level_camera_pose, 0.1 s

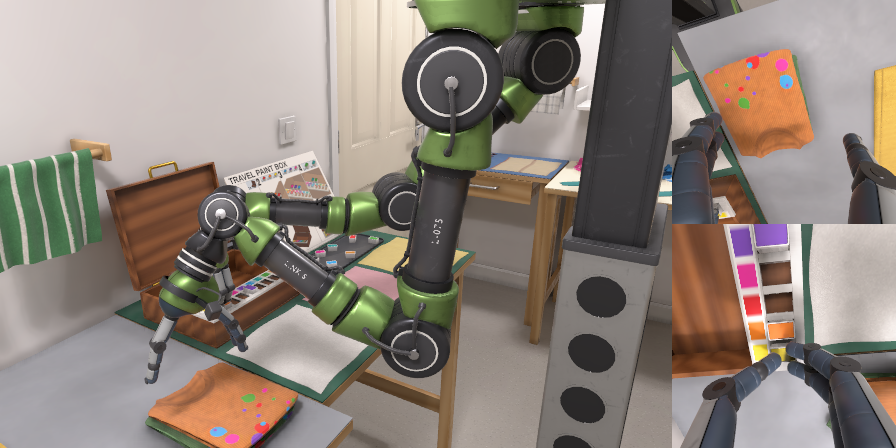R -278 543 1015, -1 100 1, 83 1 -55, 5, tips 0 -11 145, 12 10 146, -12 10 146. L -232 483 715, 0 100 0, -80 0 -60, 126, tips 0 75 145, 12 -74 147, -12 -74 147. Base. Camera 640, -1 34 94, 100 2 0
R430636504499600501583501445005t500500500i500500500m500500500 L442621429500600500420500440126t500500500i500500500m500500500 B500500500

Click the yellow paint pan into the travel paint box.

R431638504500600501583501445004t500500501
